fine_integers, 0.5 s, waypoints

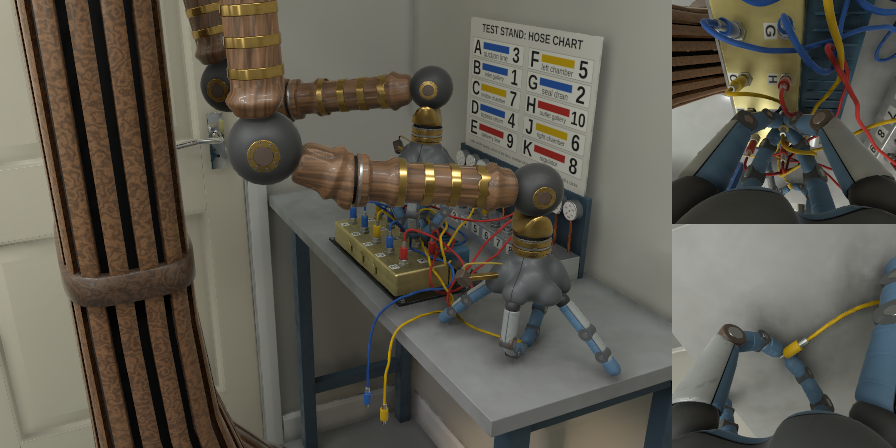R 464 -395 840, 0 0 -100, 86 51 0, 11, tips 0 -15 163, 145 0 158, 0 15 163, -146 0 158. L 447 -64 938, -9 -1 -100, 71 70 -7, 8, tips 0 13 179, 13 -1 178, -1 -14 179, -14 0 179. Camera -202 -1204 1485, 35 86 -38, 92 -39 -3
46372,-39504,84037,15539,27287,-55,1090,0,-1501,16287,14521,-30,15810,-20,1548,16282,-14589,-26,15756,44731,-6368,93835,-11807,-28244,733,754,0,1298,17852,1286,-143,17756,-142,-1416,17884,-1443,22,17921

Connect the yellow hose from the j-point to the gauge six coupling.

46378,-39510,83920,15542,27292,-58,0,0,44,15082,13771,-30,16358,-22,-775,14510,-13704,-26,16432,44696,-6276,92673,-11791,-28244,701,0,0,-1673,15672,-2593,-20,14574,-31,2783,14491,2848,31,14429
